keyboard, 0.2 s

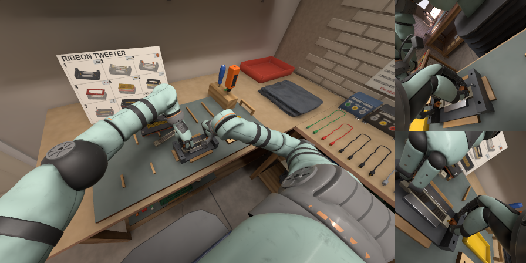R 78 450 351, 16 98 8, -44 0 90, 14, tips 13 21 105, 13 58 106, 5 36 62. L -23 450 294, 0 100 0, -75 0 66, 7, tips 13 -30 104, 18 -49 105, 3 -49 105. Base. Camera 516, 5 77 64, 100 -7 0

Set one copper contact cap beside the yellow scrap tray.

R> f1 L> x6 thumb 0 2 1 index 0 -2 1
